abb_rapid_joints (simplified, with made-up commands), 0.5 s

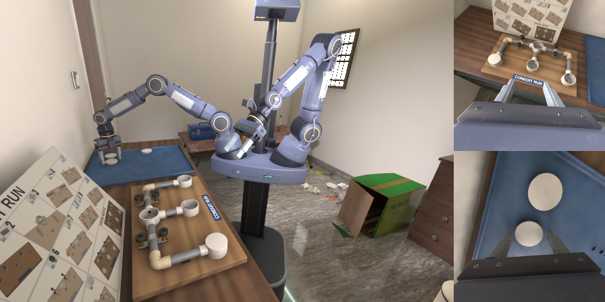R joints 74 42 1 58 -7 60 -138, 208 -751 25, 0 0 -100, -92 39 0, 73. L joints -67 20 -26 125 -34 8 29, 383 -76 222, 51 -47 -72, -67 -74 1, 60. Torso joints 533. Base. Camera 1032 40 478, -91 -19 -36, -22 97 4
T_ROB_R: MoveAbsJ [74.3,42.1,0.8,58.5,-7.1,60.2,-138.2], v10, fine, tool0;
T_ROB_R: g_MoveTo 73.1;
T_ROB_L: MoveAbsJ [-67.5,19.8,-26.1,124.9,-33.7,7.6,29.5], v10, fine, tool0;
T_ROB_L: g_MoveTo 59.5;
Set_torso [532.7];
Set_base [0.0,0.0,0.0];

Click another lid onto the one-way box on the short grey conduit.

T_ROB_R: MoveAbsJ [74.3,42.3,0.7,58.2,-7.2,60.3,-138.2], v10, fine, tool0;
T_ROB_R: g_MoveTo 33.1;
Set_base [0.1,-0.1,0.0];
